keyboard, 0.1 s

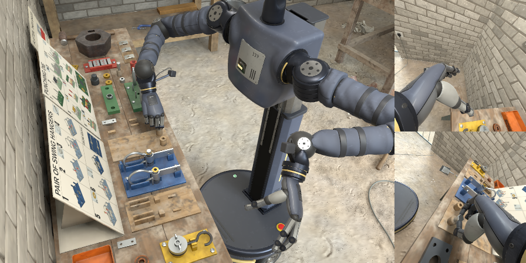R -122 977 1054, 0 100 0, 34 0 -94, 6, tips 17 31 107, 18 60 108, 7 44 74, -10 40 66, -21 39 60. L 182 778 488, -73 61 -31, -49 -15 86, 96, tips 15 12 123, 21 -106 124, 4 -106 125, -13 -107 122, -28 -104 102. Base. Camera 1025, 2 69 72, 100 -3 0

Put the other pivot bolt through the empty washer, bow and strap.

R> x6 thumb 0 3 -1 index 0 -2 -1 middle 0 0 -1 ring 0 0 -1
